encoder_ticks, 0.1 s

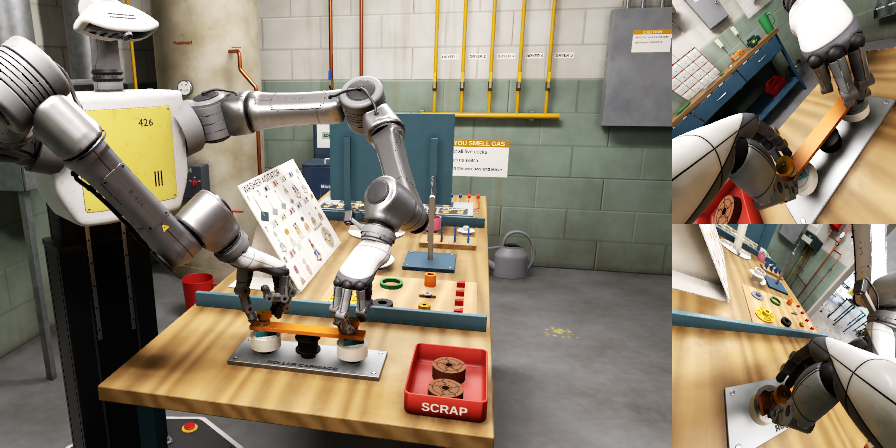R joints 104 35 -129 109 4 -4 95, 522 56 870, 0 -1 -100, 19 98 -1, 33, tips 15 26 134, 26 75 135, 7 76 135, -11 43 70. L joints 87 54 -115 79 -26 33 104, 666 152 869, -1 2 -100, -24 97 2, 34, tips 15 -26 134, 26 -76 136, 7 -77 135, -11 -43 70. Torso joints 693. Base. Camera 1366 -557 1324, -70 67 -26, 69 72 -1
3231,2446,586,3292,2092,2002,3129,33,15,26,134,26,75,135,7,76,135,-11,43,70,3042,2657,740,2951,1751,2423,3227,34,15,-26,134,26,-76,136,7,-77,135,-11,-43,70,693,0,0,2048

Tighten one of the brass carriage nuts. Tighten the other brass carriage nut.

3212,2419,599,3140,2019,2323,2945,27,16,31,134,26,72,135,7,72,135,-11,43,71,3166,2652,555,3096,1757,2116,3562,30,16,-30,135,26,-74,135,7,-75,136,-11,-43,71,693,0,0,2048
